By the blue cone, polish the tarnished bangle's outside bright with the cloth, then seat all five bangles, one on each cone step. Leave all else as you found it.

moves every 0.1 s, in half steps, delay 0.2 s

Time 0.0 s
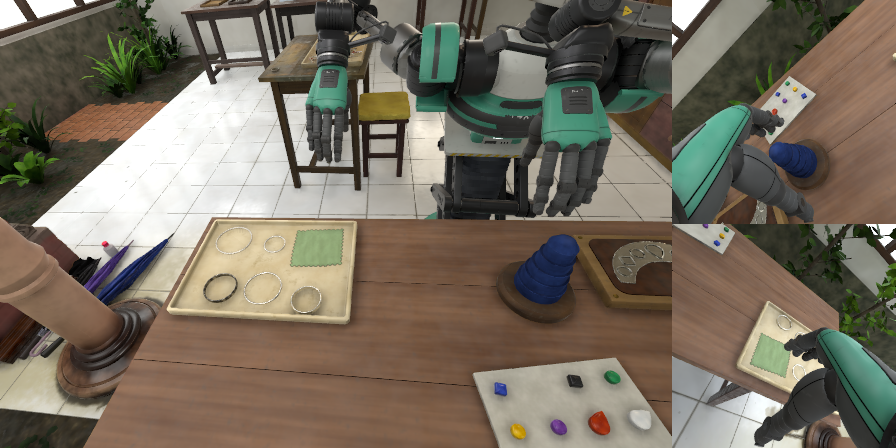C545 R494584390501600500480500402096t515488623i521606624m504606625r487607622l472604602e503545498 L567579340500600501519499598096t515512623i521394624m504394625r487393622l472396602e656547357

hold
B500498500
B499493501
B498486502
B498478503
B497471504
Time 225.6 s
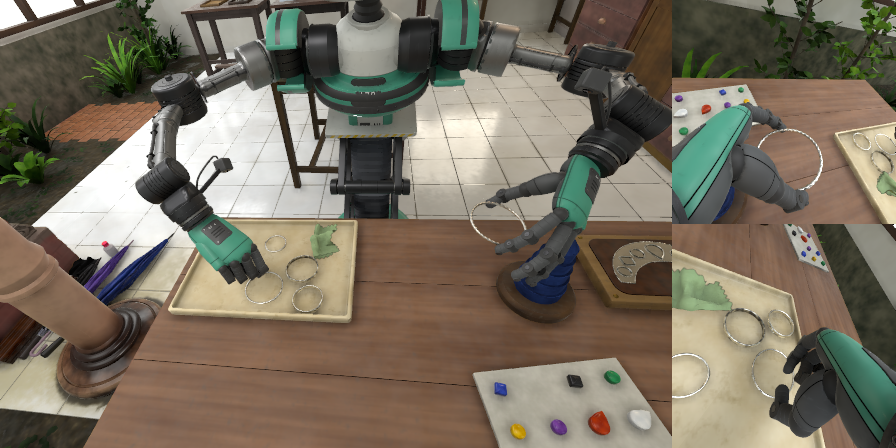C545 R445621336502600500582499442006t517532606i518562607m506543574r490540566l478539560e400570428 L559589328425564515512491599096t515498625i521405626m504369618r484366608l469395602e631572422

R498506500500500502500 L581500486496498502500e510490515
R500500500 L567498487496498502500
L547500491496500500500
L526500495
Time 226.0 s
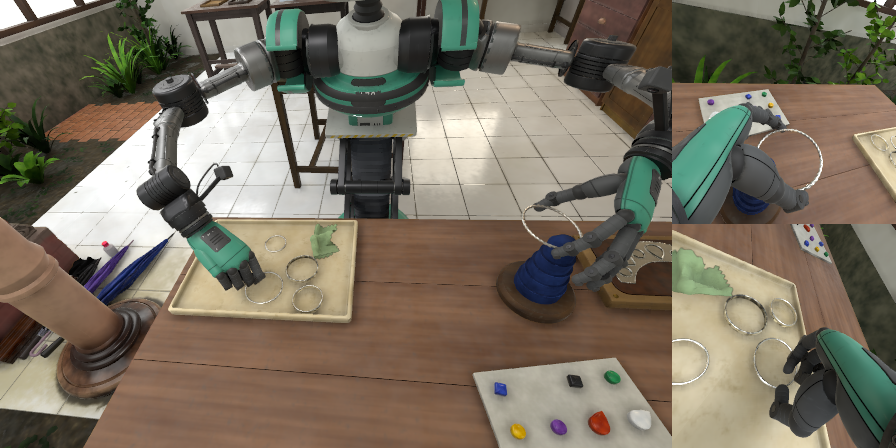C545 R444623336500600500581500442006t517532606i518562607m506543574r490540566l478539560e400571428 L575589325424564513512494599096t515498625i521405626m504369618r484366608l469394602e633570425

L510500499
hold
hold
R500500502 L500512500
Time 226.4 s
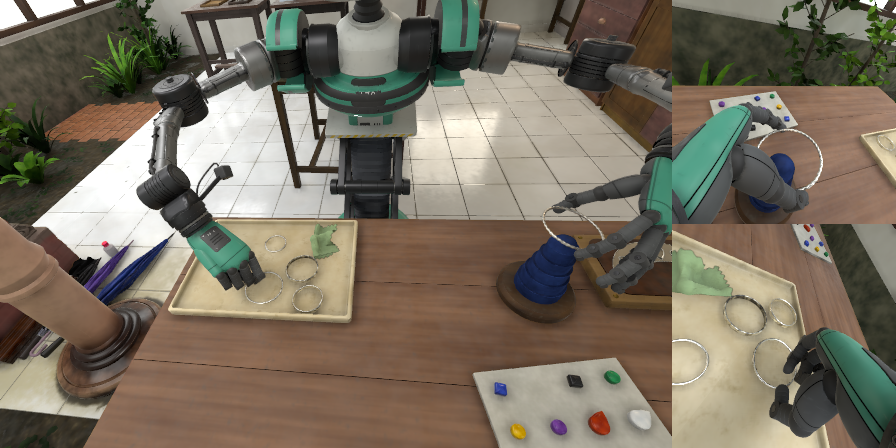C545 R444623336500600500581500442006t517532606i518562607m506543574r490540566l478539560e400571428 L579589324424564512512495599096t515498625i521405626m504369618r484366608l469394601e633570425

R500502502 L500526500
R500506502 L500540500
R500508502 L500548498498500498500
R500508502 L500554498
R502510504 L500554500
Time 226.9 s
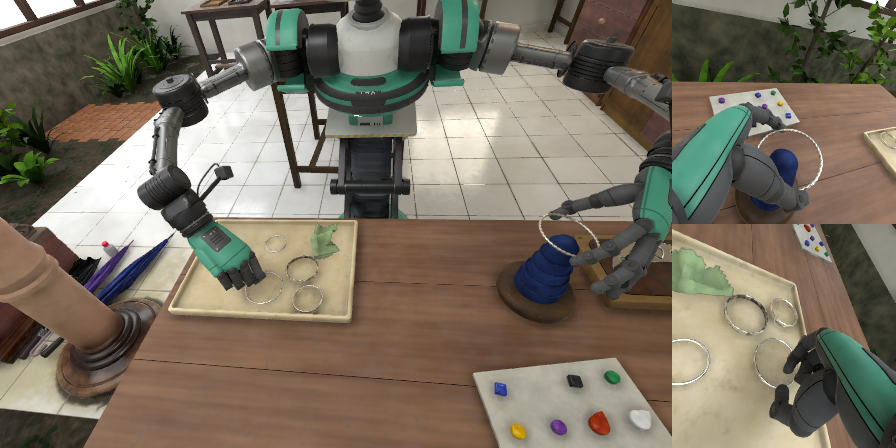C545 R444625336500600500581500442006t517532606i518562607m506543574r490540566l478539560e400571428 L579597324425565512512496599096t515498625i521405626m504369618r484366608l469394601e633572425

R502510504 L500552500
R500512504 L500552500
R500510502 L500550500
R500508502 L500546498498500498500
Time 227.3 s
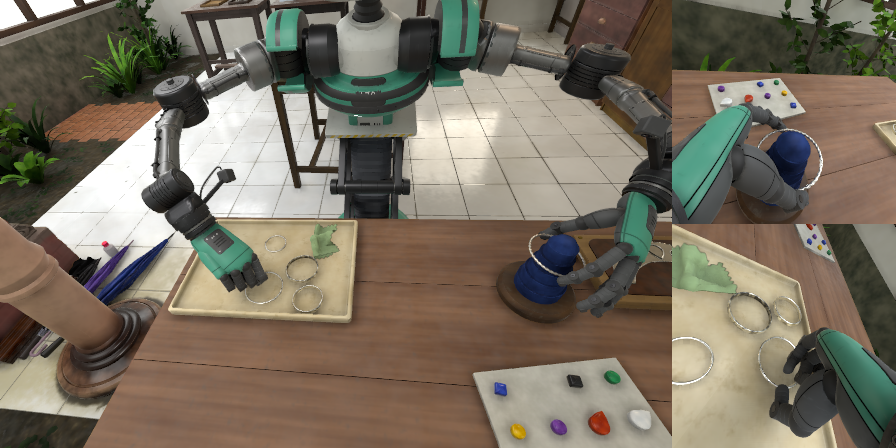C545 R444626337500600500581500442006t517532606i518562607m506543574r490540566l478539560e400572429 L579607324425565511512496599096t515498625i521405626m504369618r484366608l469394601e633575425

R500506500 L502534498
R500508500e500496498 L502524500
R500506500 L502518500
R500506500 L502518502
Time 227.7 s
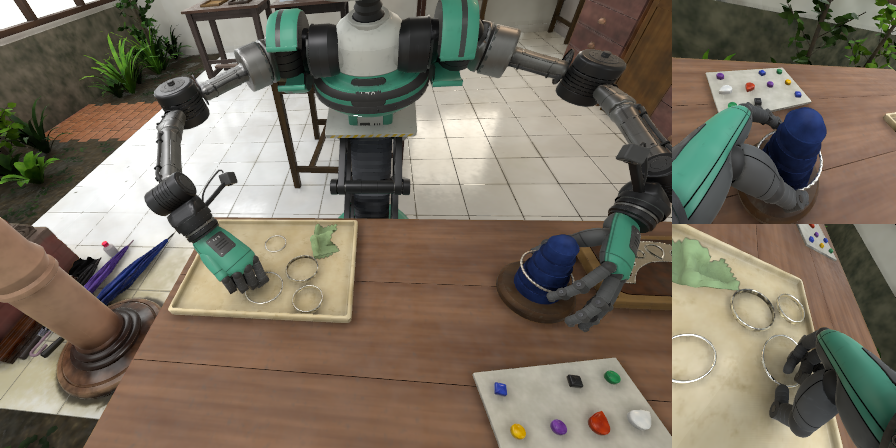C545 R444628337500600500581500442006t517532606i518562607m506543574r490540566l478539560e400572428 L579616323426566511512497599096t515498625i521405626m504369618r484366608l469394601e632578425

R500506500 L502514502
R500506502 L500508500
R500504502 L496504500
R500504502 L492502501500500498500e500494498
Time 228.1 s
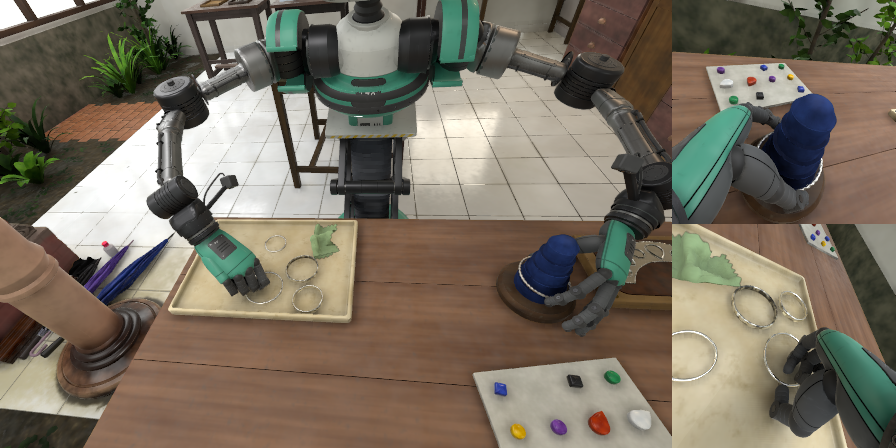C545 R444630337500600500581500442006t517532606i518562607m506543574r490540566l478539560e400572428 L579619324426566511512497599096t515498625i521405626m504369618r484366608l469393601e632579425

R500506500 L492502503499500490500e502488498
Ri499500501 L494500501496500482500e504484500
L496504500496500476500l499496497
L498506498496498478500
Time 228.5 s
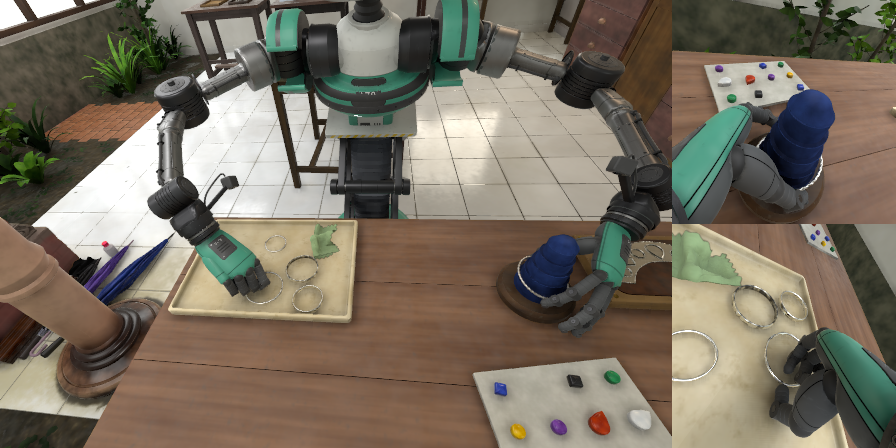C545 R444630337500600500581500442006t517532606i518562607m506543574r490540566l478539560e400572428 L578620324429569511512497599094t515497625i521406626m504369618r484366608l469393601e632577425

L500508498499498486500l499496497
Rt501499500i500501502 L500510500499500494500l499496497
L502508500
Ri499501502 Ll499496497
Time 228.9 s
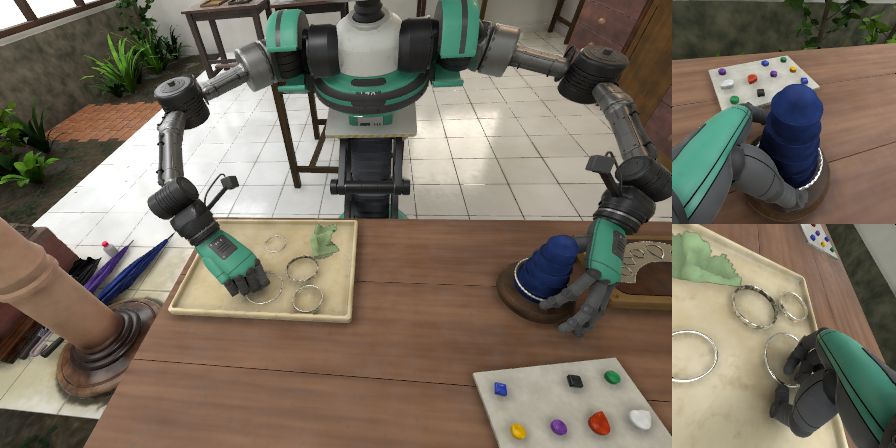C545 R445630337501600500581499442005t517532606i518562607m506543574r490540566l478539560e400572428 L578622324438578509510497599094t515496625i521406626m504369618r484366608l468391599e632576425

hold
Rt499500500
Lt498503499i500502501l499496497
Lt496510499i499505502
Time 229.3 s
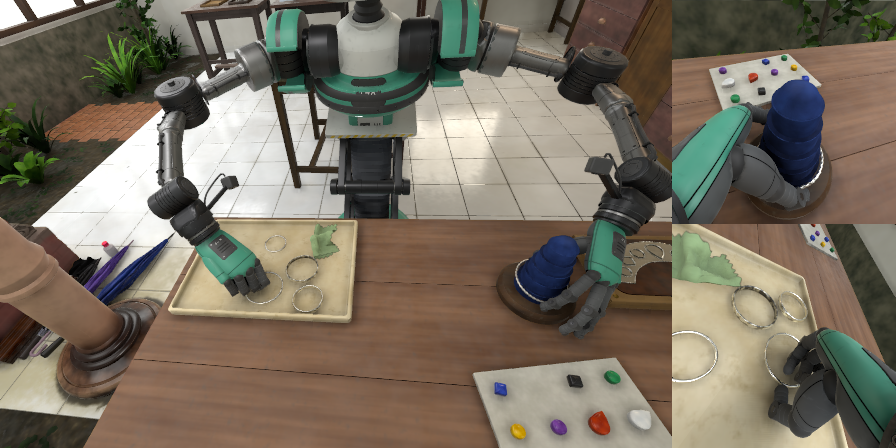C545 R445630337501600500581499442006t518531606i518561607m506543574r490540566l478539560e400572428 L579622324438578509511497599093t517496625i521405626m504369618r484366608l467387596e632576425

Ri499502502 Lt495513498i499506502l499496496
Lt495512498i498506502l498496496
L498502502i499503501
Lt500499500i499497499
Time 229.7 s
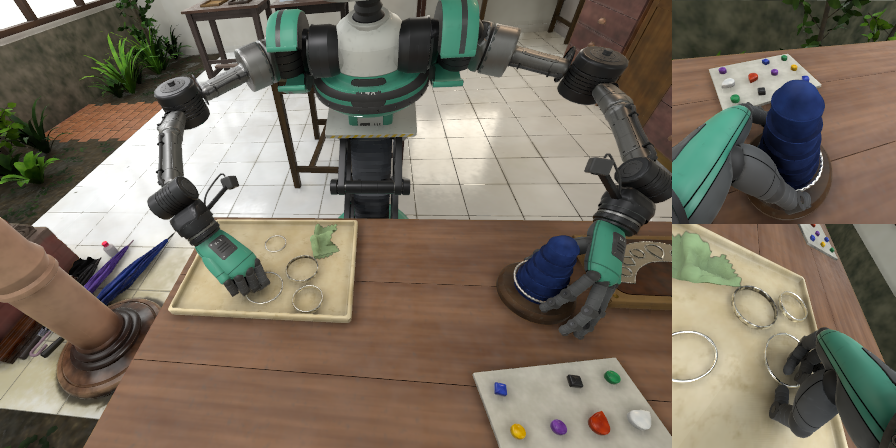C545 R445630337501600500581499442006t517531606i518561608m506543574r490540566l478539560e400572428 L579622323438578508511498599096t513507623i521406627m504369618r484366608l466384594e632576425

Ri499503502 Lt501495501i500487496l499497497
Lt501495502i501488497
Lt500495502
Lt498495501i501494498l500500499
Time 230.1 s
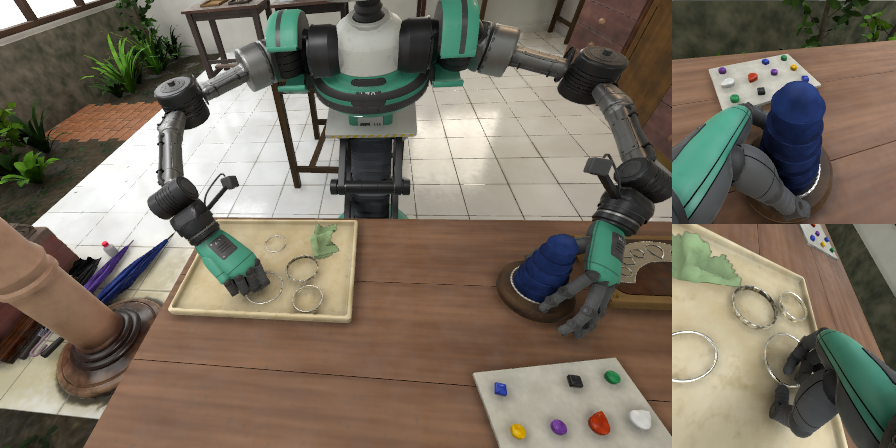C545 R445630337501600500581499442006t517531606i518561608m506543574r490540566l478539560e400572428 L578623324438578509511498599096t513506624i520400626m504369618r484366608l465382592e632576425

Lt496498500i501500500
Lt494503498i500502501
Ri499503502 Lt492508497i500503501l499497497
Rt500503500i500499501 Lt494507497
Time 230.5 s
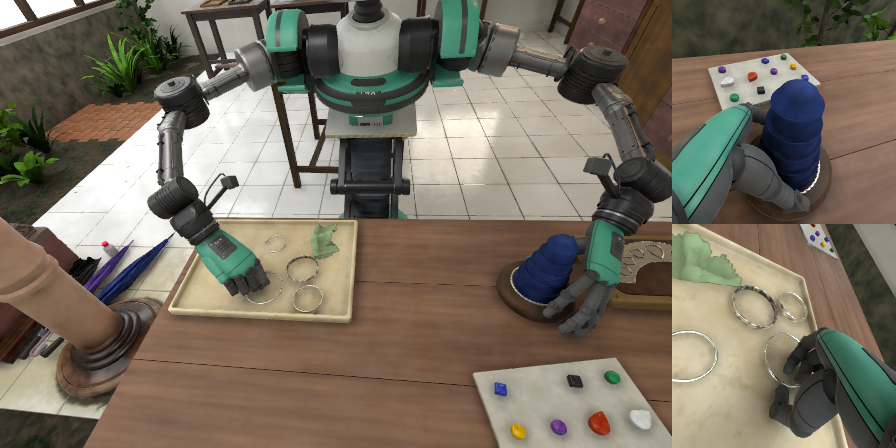C545 R445630337501600500581499442006t517531606i518562608m506543574r490540566l478539560e400572428 L578622324438578509511497599096t513504625i522393624m504369618r484366608l465383593e632576425

Rt500505500i500496500 Lt496505498l499498498
R498504500i500495500 Lt496501499i500499500
R498504502 Lt498501499l501501501
Ri500496500
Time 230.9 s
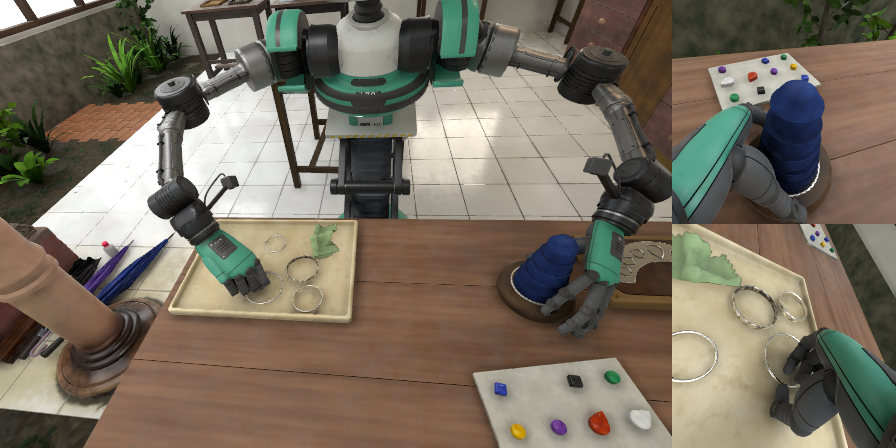C545 R445630337501600500581499442002t517535606i518560608m506543574r490540566l478539560e400572428 L579623324438578509511497599096t507512622i521398625m504369618r484366608l464381590e632576425

Rt500501500i500496500
Rt500502500i500496500
Rt500503500i500496500
Ri500496500
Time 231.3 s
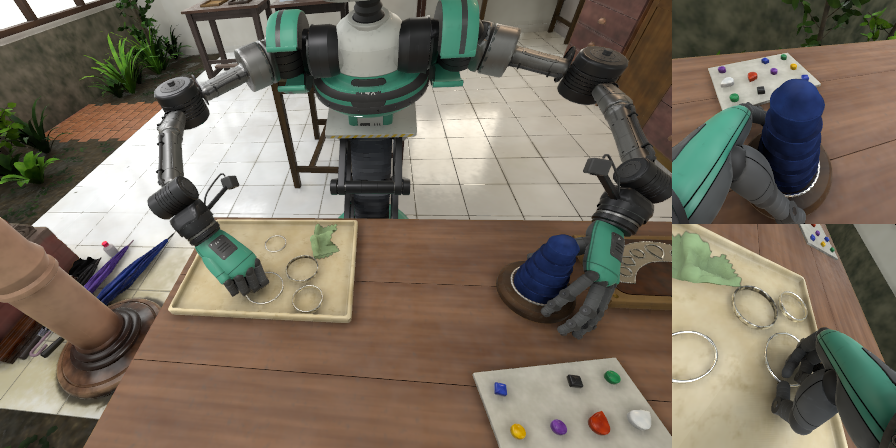C545 R445630337500600500581500442000t517537606i519555607m506543574r490540566l478539560e400572428 L578623324438578509511497599096t506513621i521396625m504369618r484366608l465382591e632576425

Rt500504500 Lt501500501
Rt500500499i500500501
Rt501502498i501498499m500500498r500500499l501501499
Rt501503497i501497498m500500497r500500497l501501497
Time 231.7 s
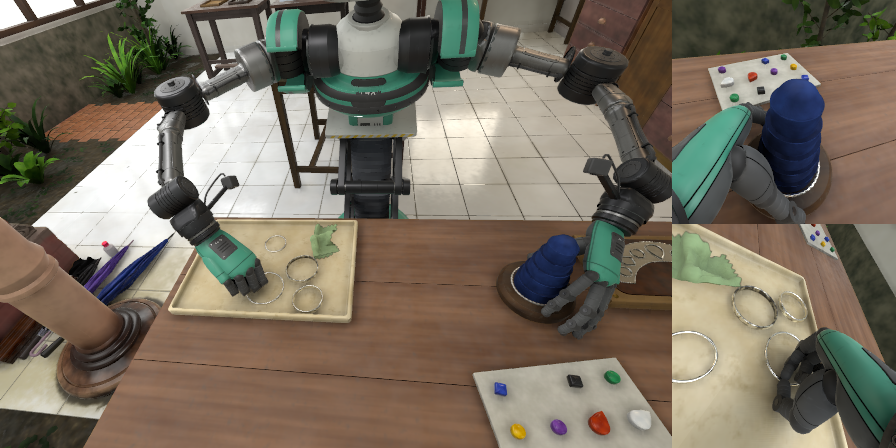C545 R445630337500600500581500442000t517539607i519553608m506543574r490540566l478539560e400572428 L579623324438578509511498599096t506513621i521396625m504369618r484366608l465382591e632576425

R498502502t501504498m500500497
Rm500500497r500500497l501500497
Ri500497499m500500497r500500497
Rm500500497l500500498
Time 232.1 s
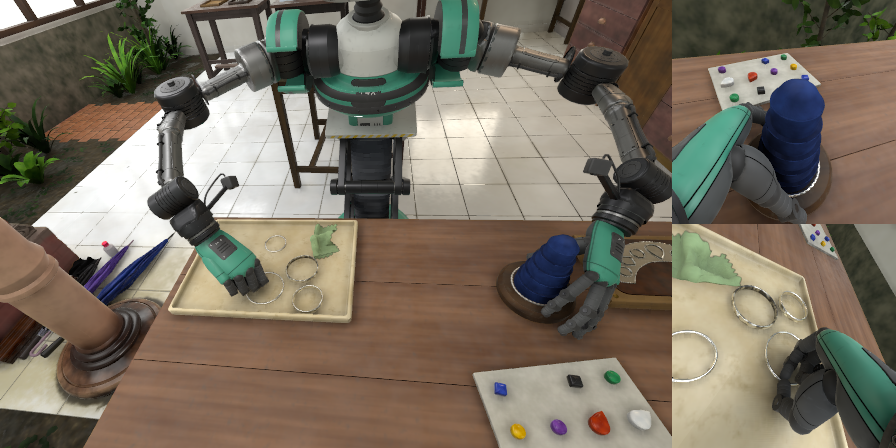C545 R444630337500600500581500442000t518539606i520553607m507543571r490540563l479540557e400572428 L578623324438578509511497599096t507513622i521396625m504369618r484366608l465382591e632576425

Rm500500497r500500497l500500498 L500498500
R500498500 L500492500
R500492500m500500497r500501498l500501498 L502480500
R500482498 L502458500i500499500
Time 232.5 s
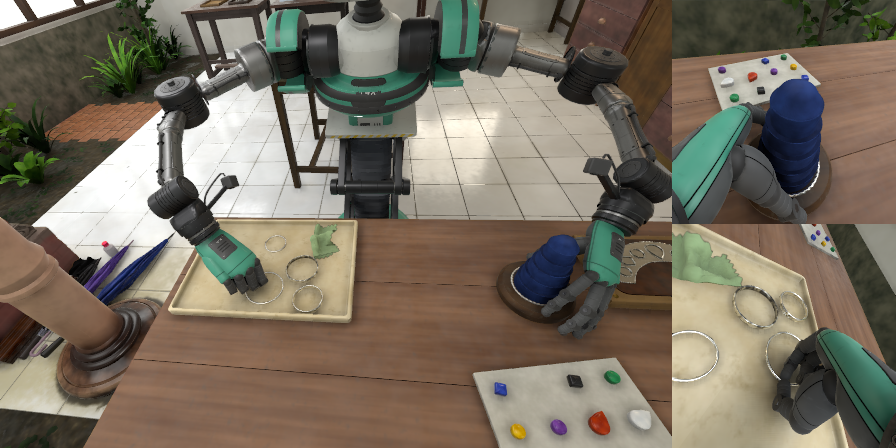C545 R444630337500600500581500442000t517539606i519553607m507543567r490540560l479540554e400572428 L578622324438578509511497599096t507513622i521396625m504369618r484366608l465382591e632576425

R504472498 L504436500
R506464495m500501499r500501499l500501499 L504414500
R510462495 L504400500
R508466495 L502396500
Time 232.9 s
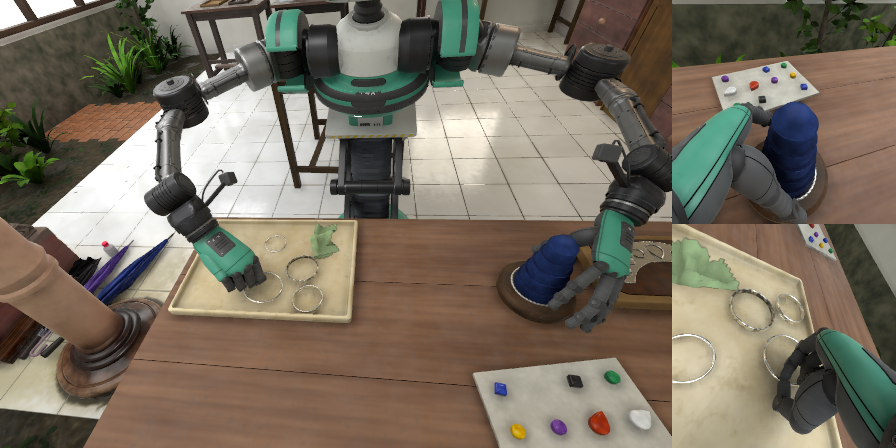C545 R445626337500600500581500442000t518539606i519553608m507544565r490541558l478541553e400571428 L579613324438578509511497599096t507513622i521396625m504369618r484366608l465382591e633573425

R508474495 L502404500
R504486498 L502426500
L502450500
L500476500
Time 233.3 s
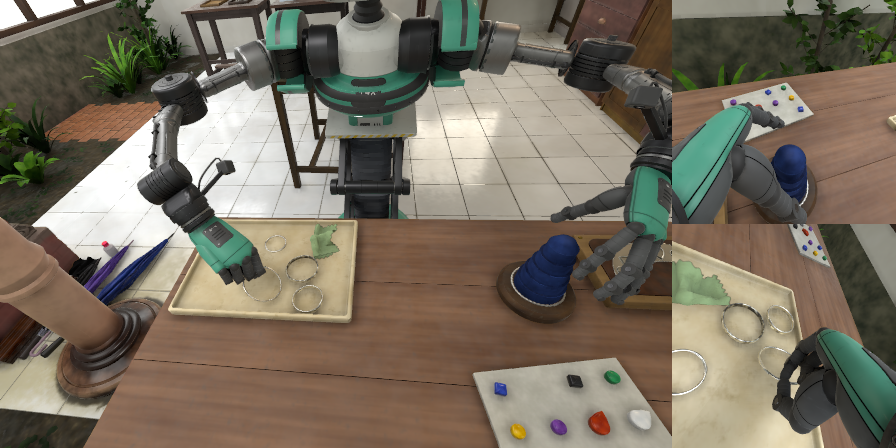C545 R446620336500600500581500442000t518539606i519553608m507544564r490542558l478541552e400569427 L579592324438578509511498599096t507513622i521397625m504369618r484366608l465382591e633569424

hold
hold
hold
R500498500t501507497i502492495m500500501l501499501 L486500503t508495503i499500500m500525507r503531514l507516512
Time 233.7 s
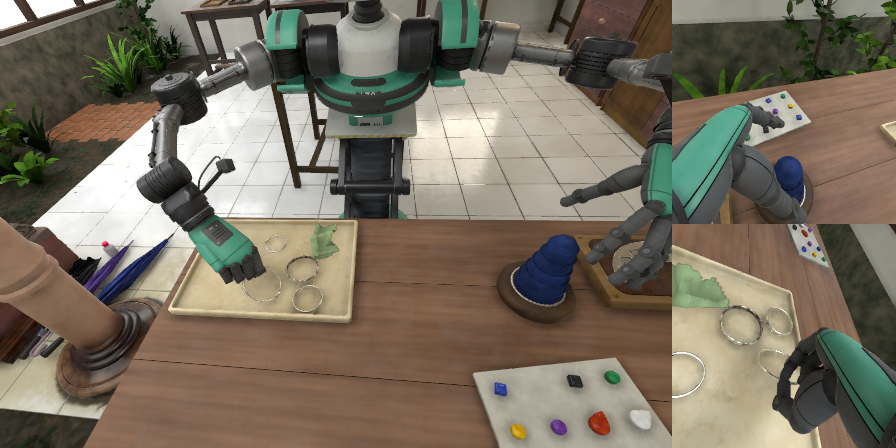C545 R446620336500600500581500442000t518539606i519553608m507544564r490542558l478541552e400569427 L580587323438578509511497599096t507513622i521397625m504369618r484366608l465382591e633569423

Rt502513492i503487490 L469500507500500502500t508496502i500501500m500528507r503524512l506514511
R500496500t502517489i503483487m499500500l501500500 L445500514502500504500r502519508
R500494500m500500499r499501499l500501499 L425500518503500506500m500508501r501508502l501505503e498496496
R500488500t503518488i503482486m500500498r499501498 L408500521503500508500
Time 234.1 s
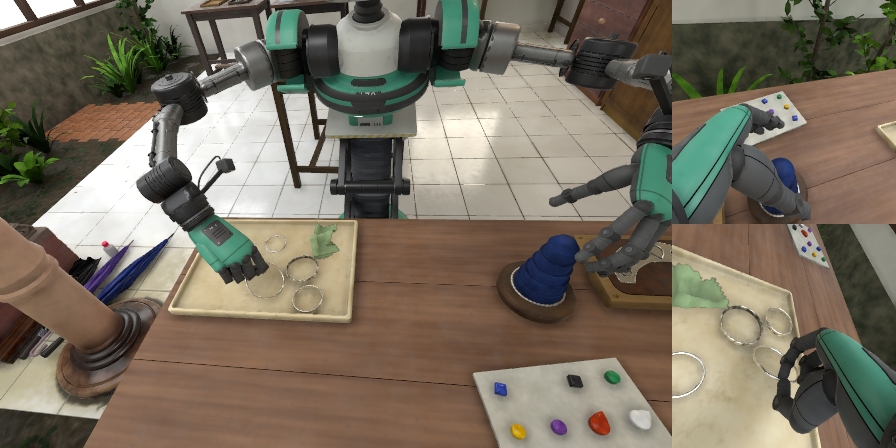C545 R446619336500600500581500442000t517540606i519553608m506544565r490542558l479541553e400569427 L571588325436576510511497599096t514509624i521398625m504396625r487392621l471396602e633569423

R500478502l500501499 L400500524503500508500
R509464505500498496500m500501499l500500499 L398502524503500508500
R521454506499496492500 L400500522503500508500
R541450510499492486500 L400500522503500510500
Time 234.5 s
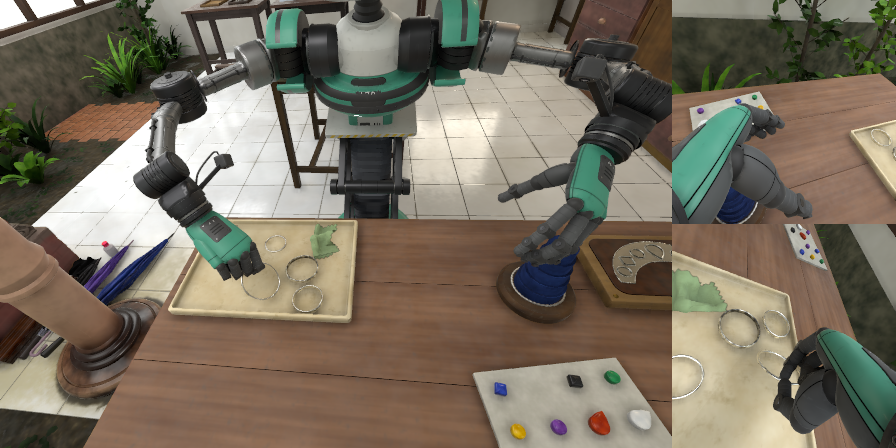C545 R447615336501600500582499442000t517540606i519553608m506545563r490543556l478542551e400568427 L553588329433573511511495599096t515509624i521398625m504397625r487396622l472398604e631570420

R558452514498488482500e502492496 L400500524503500510500
R570456519498484478500e503496494 L400502524503500508500e474504466
R578460520497484474500e505504493 L398500524503500508500
R580462520497484472500 L398498522503500508500
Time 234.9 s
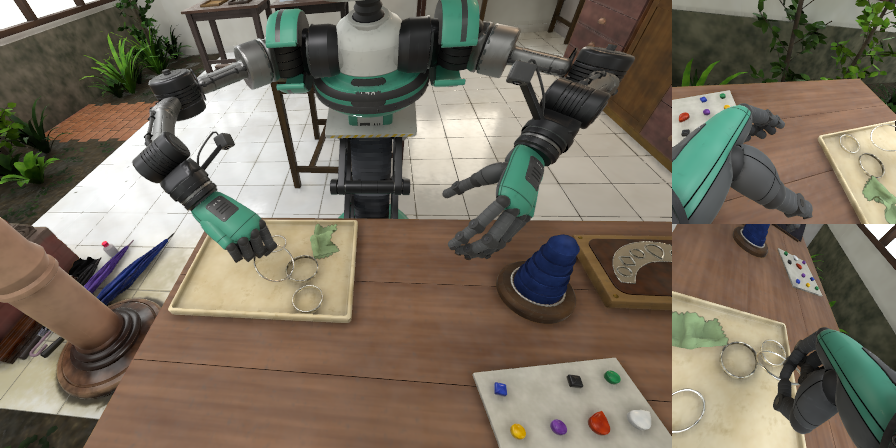C545 R458605339513599499585489449000t517540606i519553608m506545563r490543556l478542551e400566427 L532588334428569513511494599096t515509624i521398625m504397625r488396622l472398604e626572414

R578464520499484472500 L400500522503500508500
R576466518499484474500 L406500522501500508500
R570470517498484476500 L416500521501500508500
R552476513498488482500 L437502514503500506500
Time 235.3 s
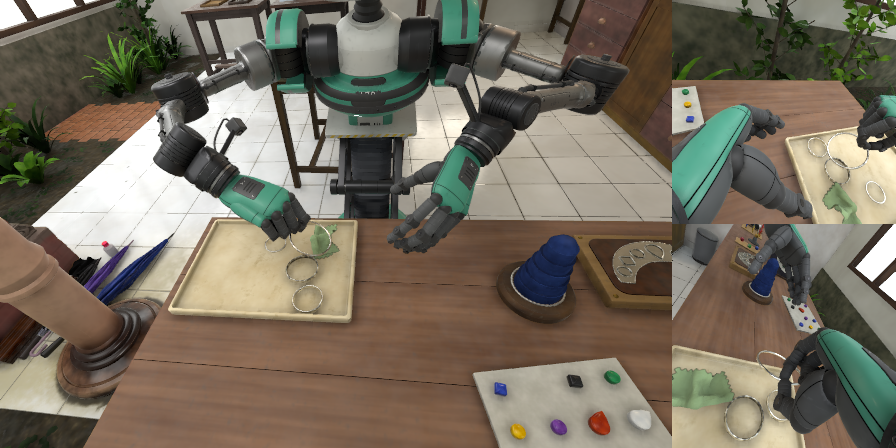C545 R475598343532595501587471459000t517540606i519553608m506545563r490543556l478542551e403569424 L511588338425565514512493599096t515509624i521398625m504397625r488396622l472398604e618574405

R533484509499494488500 L457500510502500504500
R517490504499498494500 L481500506
L494498503
hold
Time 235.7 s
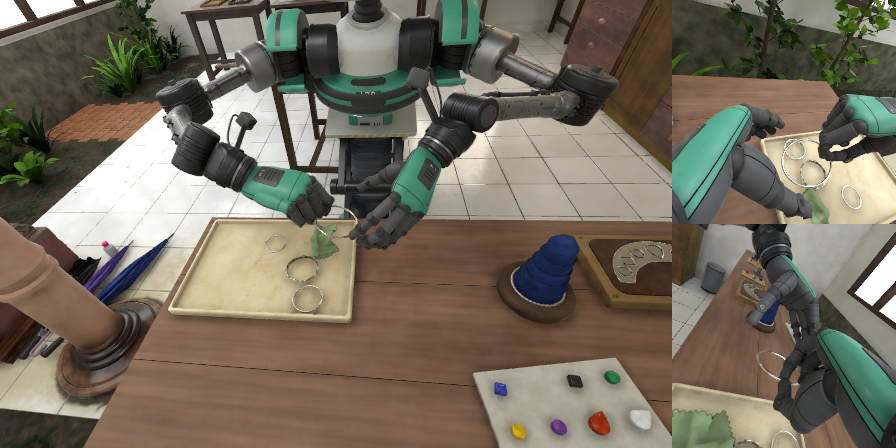C545 R484594345540592502586463465000t517540606i519553608m506545563r490543556l478542551e404571423 L501588341423562515512492599096t515509624i521398625m504397625r488396622l472398604e612576401

hold
Rt504518489i504482485
hold
L496504500500500502500
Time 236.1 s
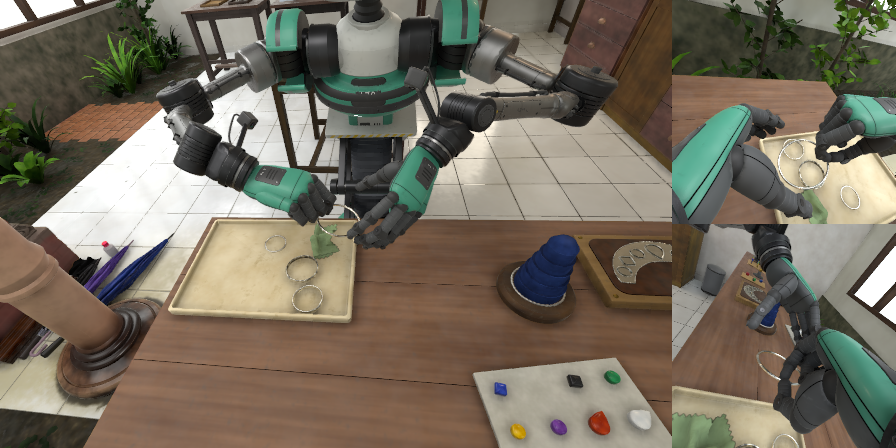C545 R484594345540592502586463465000t517540606i519553608m506545563r490543556l478542551e404571423 L501588341423562515512492599096t515509624i521398625m504397625r488396622l472398604e612576401

L486514501500500504500e496502496
Re498494500 L476526500501500506500
L466532501503500508500
L466530503503500506500
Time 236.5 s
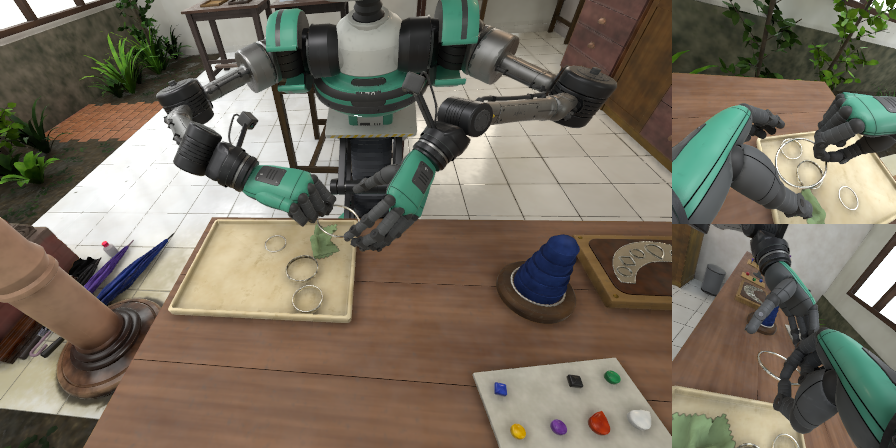C545 R484594345540592502586463465000t517540606i519553608m506545563r490543556l478542551e404571423 L498591341422560515513492599096t515509624i521398625m504397625r488396622l472398604e611576400

L474522505500500504500
L486512503
L494504503
L498500500
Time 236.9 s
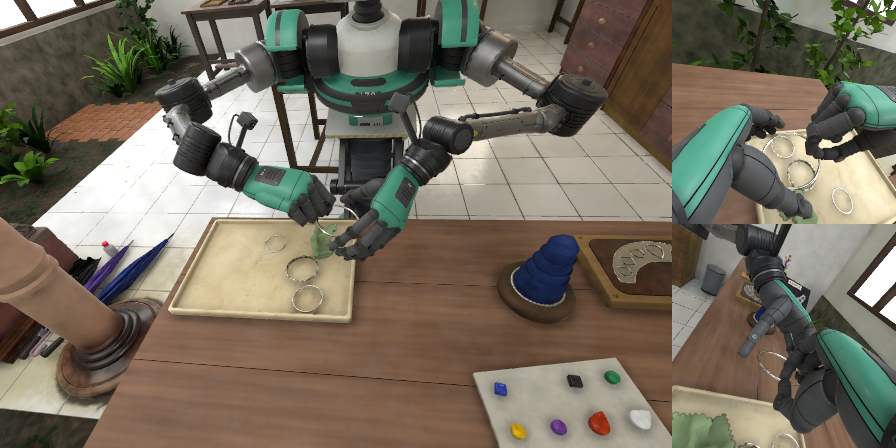C545 R484594345540592502586463465000t517540606i519553608m506545563r490543556l478542551e404570423 L492596341420557516513491599096t515509624i521398625m504397625r488396622l472398604e608580399

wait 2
Lt500492501i500507500m500506500r500506500l501502501
Lt500486501i500513500m500511500r500511500l501507503
Li500511500m500512500r500512500l501507504
Lt500497500i500501500m500501500r500506500l500507503
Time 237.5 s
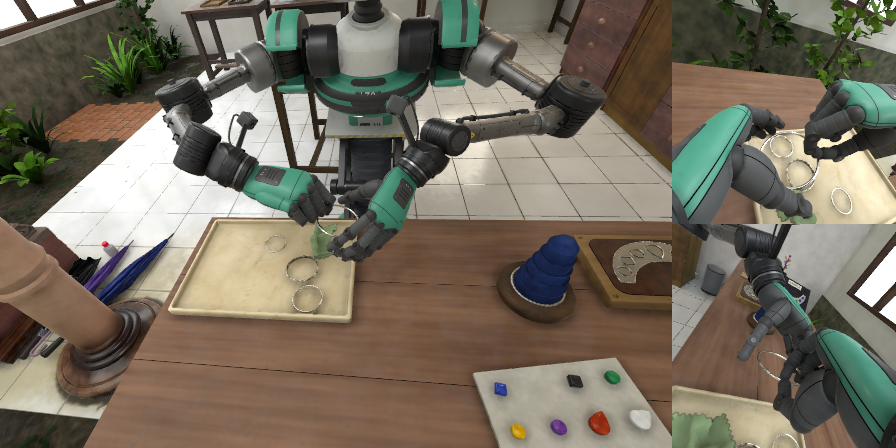C545 R484594345540592502586463465000t517540606i519553608m506545563r490543556l478542551e404570423 L492596341420557516513491599087t515504624i521403625m504401625r488400622l472399604e608580399

Lt500492500i500502501m500501500r500505500l500506503
Lt501486500i500506501m500502500
Lt501483500i500509501m500504500
Lt501484499i500510500m500505500
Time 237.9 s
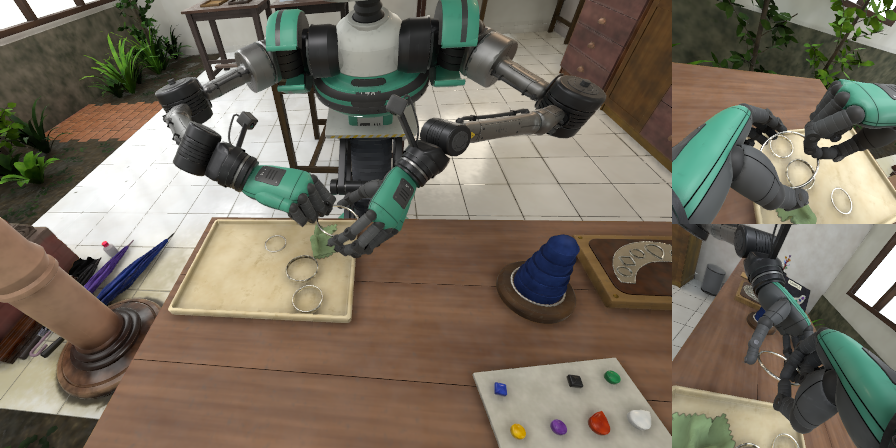C545 R484594345540592502586463465000t517540606i519553608m506545563r490543556l478542551e404570423 L492596341420557516513491599070t515494625i521410626m504408625r488411622l473410609e608580399

Lt501487499r500504500l500503500
Lt501490500i499508500l500504500
Lt501494500i499505500
Lt501497500i500503500m500499500
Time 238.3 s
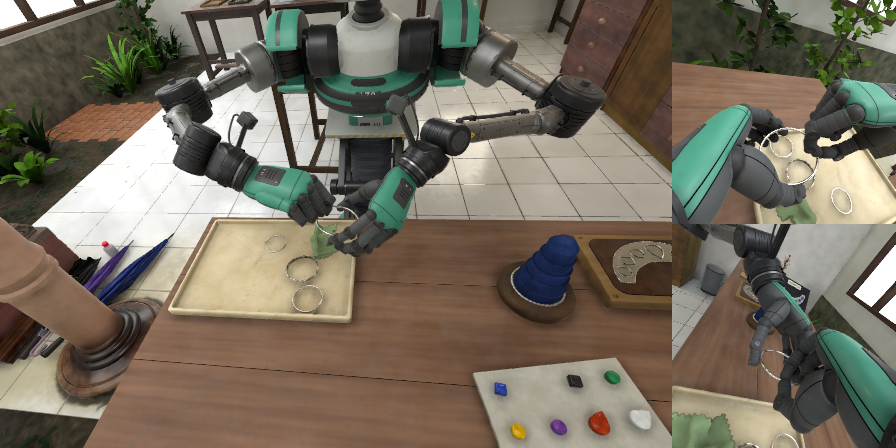C545 R484594345540592502586463464000t517540606i519553608m506545563r490543556l478542551e404570423 L492596341420558516513491599064t514491624i521412626m504413625r488414622l473412609e608580399

Lt501498500i500502500m500498500
Lt501497500m500492500r500492500l502496499
Rt504517490 Ll501493498
Lm501492500r499492500l499494498
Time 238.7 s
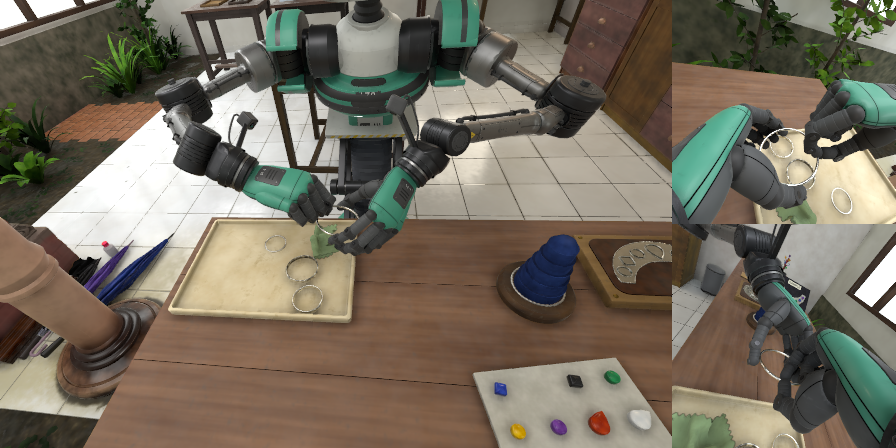C545 R484594345540592502586463465000t517540606i519553608m506545563r490543556l478542551e404570423 L492596341420557516513491599067t515494624i521412626m504411625r488415622l472414609e608580399

Lm501492500r499492499l498494498
Lm500492499r499492499l498494498
Lm500492499r500492499l498494498
Lm500492499r500492498l498494497
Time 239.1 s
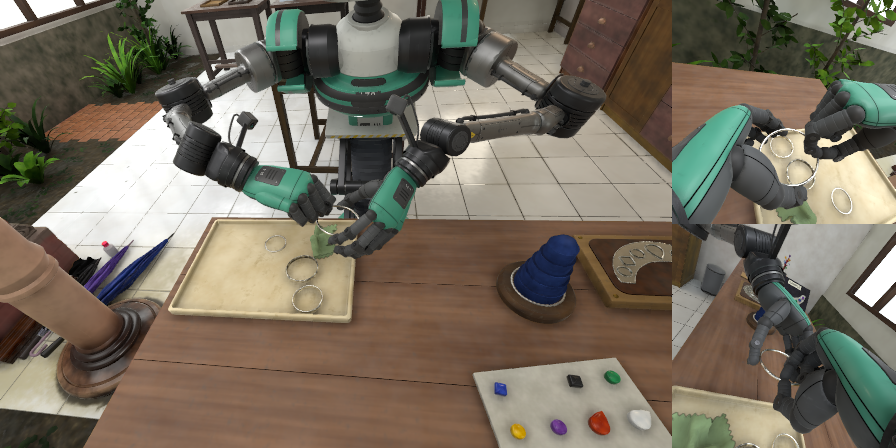C545 R484594345540592502586463465000t517540606i519553608m506545563r490543556l478542551e404570423 L492596341420557516513491599073t515494624i521412626m505399625r487402621l472404606e608580399

Li500501500m500492498r500492498l498494497
Lm500492498r499492498l499494497
hold
hold
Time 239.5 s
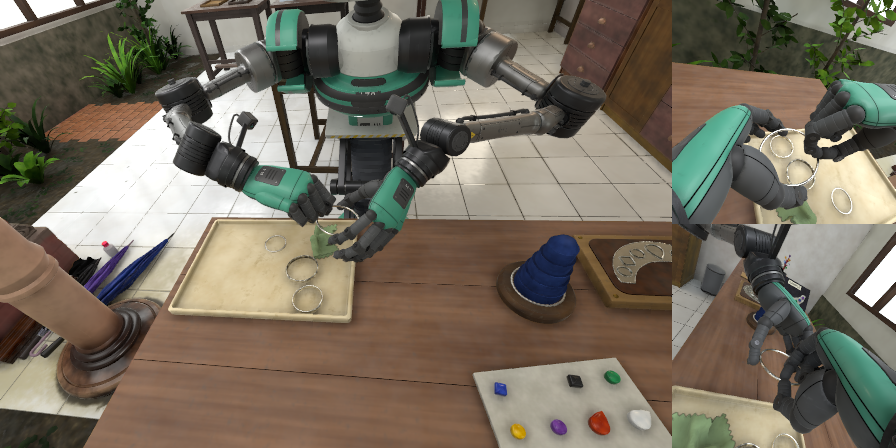C545 R484594345540592502586463465000t517540606i519553608m506545563r490543556l478542551e404570423 L492596341420557516513491599078t515494624i521412626m504390624r487393619l469397603e608580399

Lt500498500i500501500m500498499r500498499l499498499
Lt500501500i500501500m500502500r501502500l500502501
Li500499500r501501501l500502501
Lt500501500i500498500r500500501
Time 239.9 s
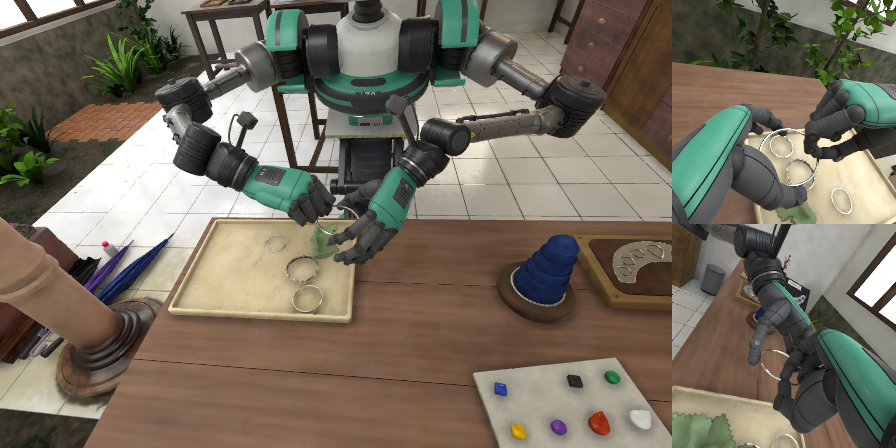C545 R484594345540592502586463465000t517540606i519553608m506545563r490543556l478542551e404570423 L492596341420557516513491599081t515495624i521411625m504386622r486389618l469394601e608580399

Lt500501500i500497500r500498500
Lt500502500i500497500r500497500
Lt500513500i500488500m500502502r500500501l501500500
Lt501514499m500504502r501503502l502500500
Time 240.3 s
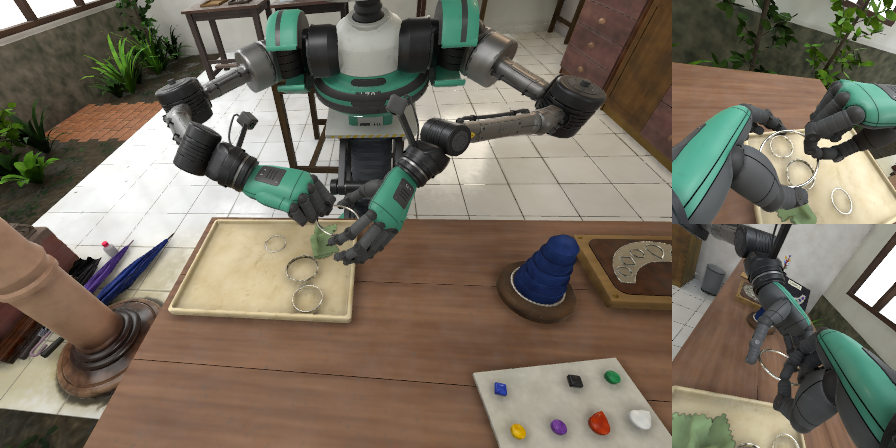C545 R484594345540592502586463465000t517540606i519553608m506545563r490543556l478542551e404570423 L492596341420557516513491599085t515498624i521407626m504388623r486387619l469396602e608580399

Ri504482484 Lt500509499m500504502r501505502l502500500
Lt500501500m500503501
Lr500503501l501500500
Lr500504501
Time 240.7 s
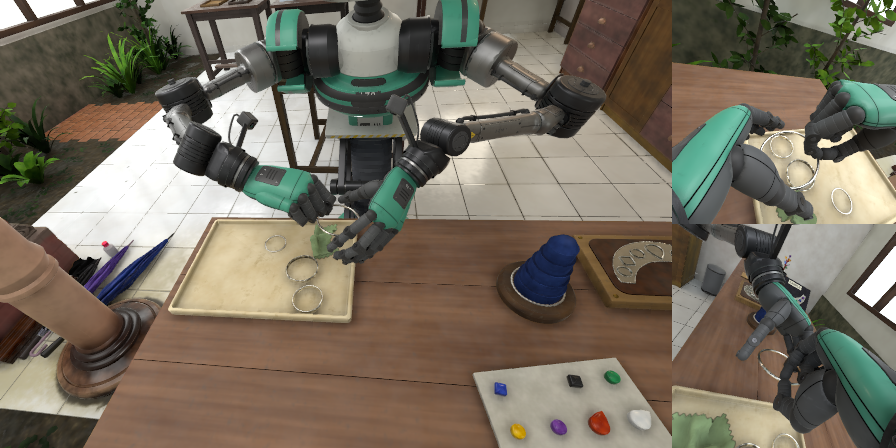C545 R484594345540592502586463465000t517540606i519553608m506545563r490543556l478542551e404570423 L492596341420557516513491599096t515510624i521397625m504392625r487392621l471396602e608580399

Lm500501500r500504501
Lr500503500
Lm500502500l501501501
Lm500503500l501502501
L500500500m500504500
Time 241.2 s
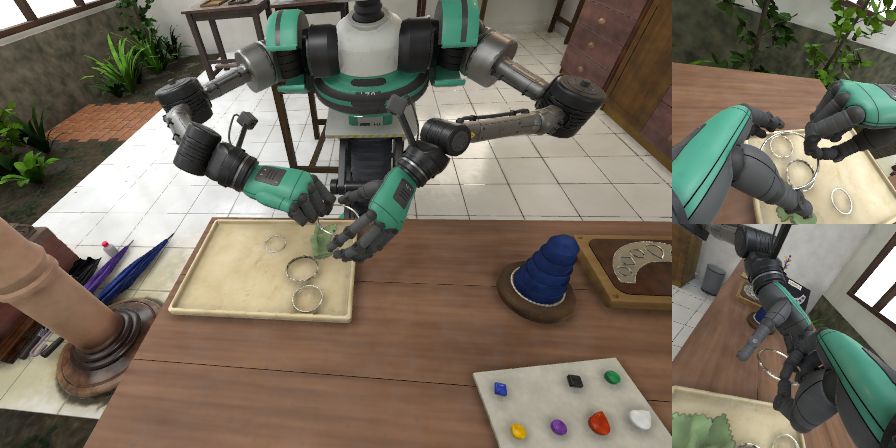C545 R484594345540592502586463465000t517540606i519553608m506545563r490543556l478542551e404570423 L492596341420557516513491599096t515509624i521398625m504394625r487397621l472396603e608580399

L498502498l500501501
Ll500501501
hold
Rt504517491i504481483 L500500500l499500500
Ll500499500
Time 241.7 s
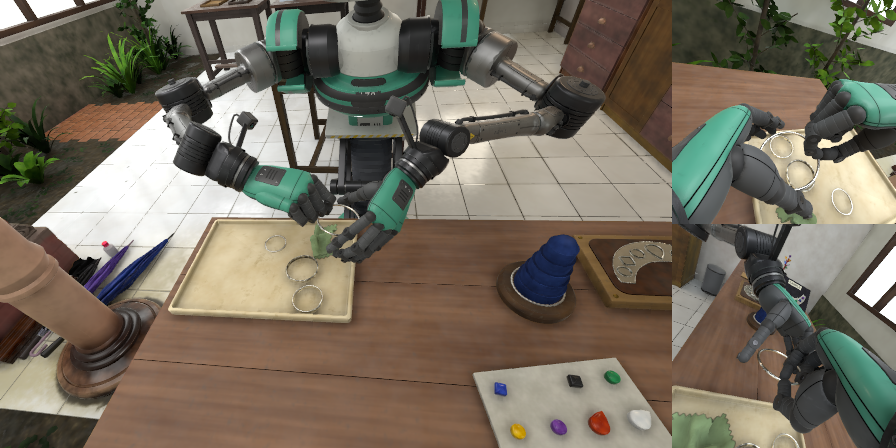C545 R484594345540592502586463465000t517540606i519553608m506545563r490543556l478542551e404570423 L492596341420557516513491599096t515509624i521398625m504398625r487397621l472399604e608580399

hold
hold
Lt500494500i500504500m500506500r500506500l500504502
Lt500488500i500509500m500512500r500512500l500506503
Lt500488500i500511500m500512500r500513500l500506503
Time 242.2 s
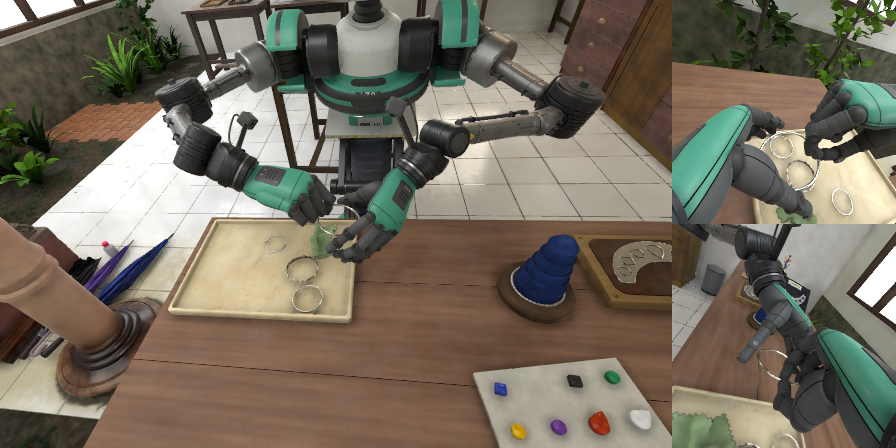C545 R484594345540592502586463465000t517540607i519553608m506545563r490543556l478542551e404570423 L492596341420557516513491599096t515508624i521398625m504398625r487397621l472398604e608580399

Lt500496500i500508500m499505501r500505500l500506503
Lt500502500i500504500m499503500r500503500l500506502
Lt500495500i500499500m500501500r500504500l500504501
Lt500488500i500501500m500502499l500504501
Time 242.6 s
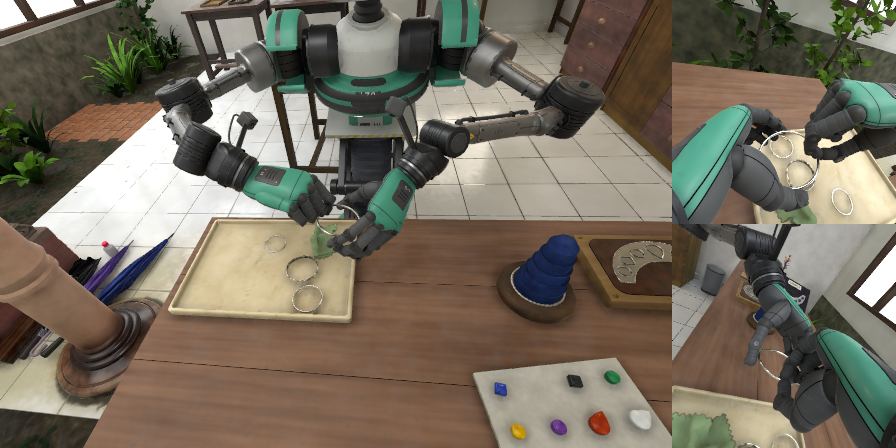C545 R484594345540592502586463465000t517540607i519553608m506545563r490543556l478542551e404570423 L492596341420557516513491599074t515499624i521410626m504409626r487409621l472406607e608580399

Lt501482500i500505500m500503500r500503500
Lt501482500i500507500m500504500
Lt501503500i500500499m500499501r500498500l500498500
Lt501508500i500497500m500498500
